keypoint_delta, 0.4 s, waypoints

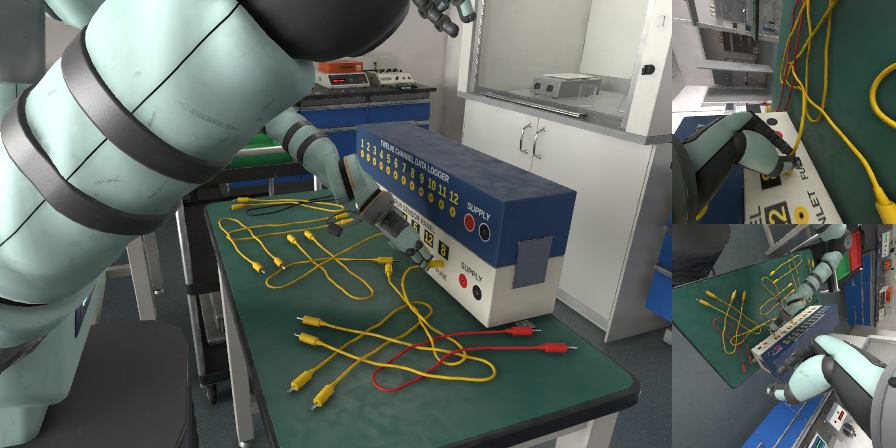R 114 5 502, 54 80 -25, -24 44 87, 8, tips 13 24 105, 13 54 105, 6 37 63. L 152 404 760, 57 79 24, -45 5 89, 0, tips 14 -28 105, 14 -41 105, 6 -37 53. Base. Camera 458, 0 39 92, 100 1 0

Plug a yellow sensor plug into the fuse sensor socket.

R503501501499503503501499495t500500500i500500500m500501499 L509502505499500504503500496t500486495i501510496m500500500
